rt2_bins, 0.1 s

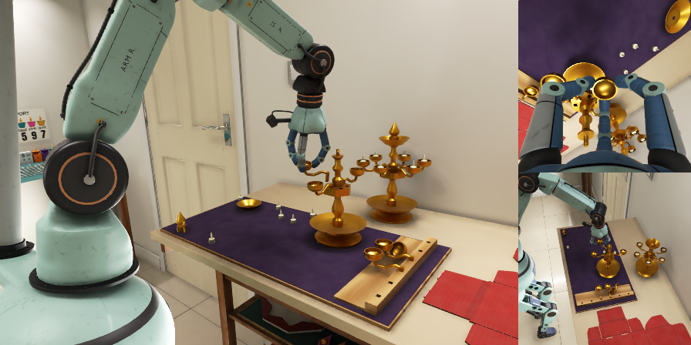R 454 -130 211, 10 17 -98, 94 29 15, 32, tips 0 -24 146, 22 12 145, -21 12 146. Base. Camera -299 -571 418, 76 60 -25, 60 -79 -6

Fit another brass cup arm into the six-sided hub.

0 128 128 128 128 130 124 224 128 128 128 128 128 128 128 128 128 128 128 128
